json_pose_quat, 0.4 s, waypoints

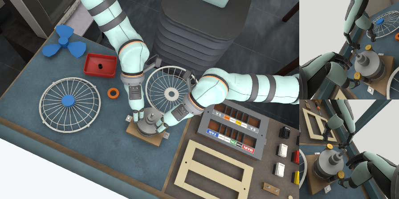R 512 -69 133, 5 3 -100, 88 47 6, 39, tips 13 14 104, 20 65 105, 5 66 105. L 514 32 134, 5 -3 -100, -87 49 -6, 40, tips 13 -13 105, 20 -66 105, 5 -65 105. Base. Camera 714 -15 756, -38 -5 -93, -38 92 11
{"right": {"position": [0.512, -0.069, 0.133], "rotation": [0.013, 0.514, 0.857, 0.027], "gripper": 0.039, "thumb": [0.013, 0.014, 0.104], "index": [0.020, 0.065, 0.105], "middle": [0.005, 0.066, 0.105]}, "left": {"position": [0.514, 0.032, 0.134], "rotation": [0.015, -0.505, 0.863, -0.027], "gripper": 0.040, "thumb": [0.013, -0.013, 0.105], "index": [0.020, -0.066, 0.105], "middle": [0.005, -0.065, 0.105]}, "base": [0.000, 0.000, 0.000]}

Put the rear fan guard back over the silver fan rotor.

{"right": {"position": [0.458, -0.080, 0.134], "rotation": [0.005, 0.365, 0.931, 0.008], "thumb": [0.013, 0.015, 0.105], "index": [0.020, 0.064, 0.105], "middle": [0.005, 0.064, 0.105]}, "left": {"position": [0.458, 0.061, 0.135], "rotation": [0.004, -0.349, 0.937, -0.009], "thumb": [0.013, -0.015, 0.105], "index": [0.020, -0.064, 0.105], "middle": [0.005, -0.064, 0.105]}}
